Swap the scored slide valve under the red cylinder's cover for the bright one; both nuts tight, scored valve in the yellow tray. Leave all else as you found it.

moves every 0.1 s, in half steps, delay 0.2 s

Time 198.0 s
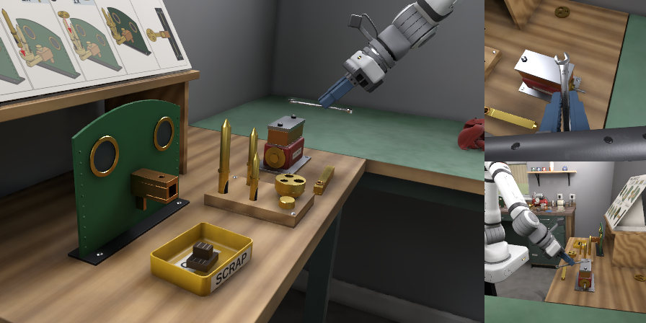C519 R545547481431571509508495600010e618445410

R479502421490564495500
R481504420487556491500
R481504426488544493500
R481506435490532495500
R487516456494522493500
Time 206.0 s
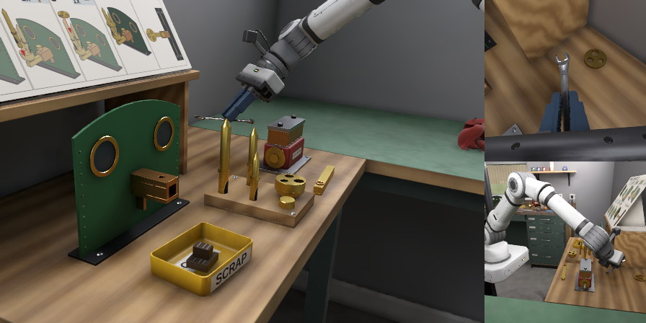C519 R496559484439572466450499587010e585474437

R498556515507460490500
R499558511504472493500
R498550507
R501536502
R502522499
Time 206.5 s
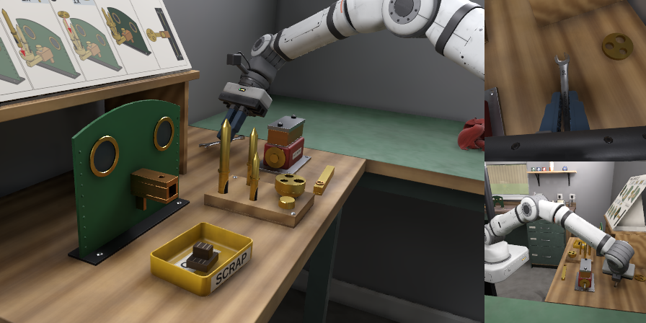C519 R495573488460578453424500565010e576496447

R500512500
hold
R500500500
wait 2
R500498500500500500526
hold
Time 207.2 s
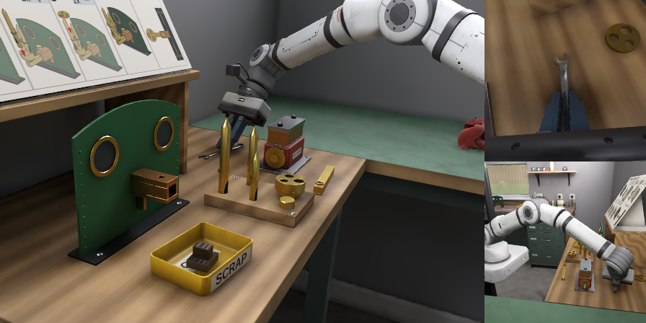C519 R495577488460579453424500565010e575499448

hold
hold
hold
hold
R502486499
